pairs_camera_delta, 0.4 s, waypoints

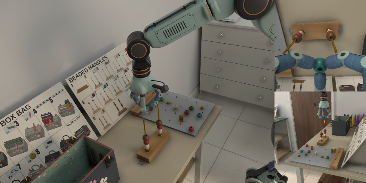R 34 62 954, 12 82 56, -92 30 -24, 17, tips 0 -17 132, 15 8 133, -14 8 132. Base. Camera 1610, -10 -82 -56

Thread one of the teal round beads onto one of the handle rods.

position x=-14 y=+17 z=-20 rotation rx=-0.4 ry=-0.3 rz=+0.1 grip=-15 thumb thumb_x=+0 thumb_y=+3 thumb_z=-2 index index_x=-4 index_y=-2 index_z=-3 middle middle_x=+3 middle_y=-2 middle_z=-3 | base forward=+0 left=+0 turn_left=+0.0
